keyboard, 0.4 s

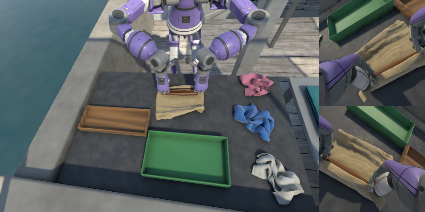R -35 780 609, 10 87 48, -8 49 -87, 0, tips 17 47 121, 22 58 126, 4 53 124, -13 52 122. L 131 780 601, -3 87 49, 2 -49 87, 0, tips 17 -47 121, 23 -59 125, 4 -55 124, -13 -52 122. Base. Camera 1647, -9 85 52, 99 11 0

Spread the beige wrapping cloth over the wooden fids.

R> f7 s10 L> f6 s9
